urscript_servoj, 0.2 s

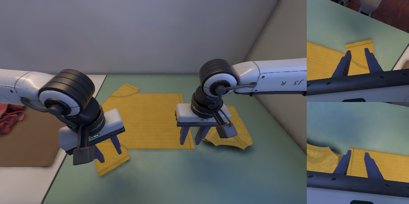R joints 104 35 -103 120 -82 81 -100, 360 -114 864, -1 -1 -100, -5 100 0, 43. L joints 101 46 -97 137 -84 85 -58, 296 151 871, 0 0 -100, -52 85 0, 44. Torso joints 288. Base. Head 3 45. Camera 151 4 1260, 71 4 -71, 5 -100 0
servoj([1.8068, 0.6161, -1.7909, 2.1022, -1.4364, 1.4101, -1.7405]) # right
rq_move(169) # right
servoj([1.7563, 0.8017, -1.6882, 2.3877, -1.4741, 1.4877, -1.0196]) # left
rq_move(167) # left
set_torso([0.288])
set_base([0.000, 0.000, 0.0000])
set_head([0.0525, 0.7869])

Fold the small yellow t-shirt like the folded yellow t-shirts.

servoj([1.7709, 0.6149, -1.8169, 2.1094, -1.4927, 1.3821, -1.7258]) # right
servoj([1.7118, 0.8109, -1.7233, 2.4234, -1.5401, 1.4630, -0.9564]) # left
set_base([0.000, 0.000, -0.0002])
set_head([0.0529, 0.7882])
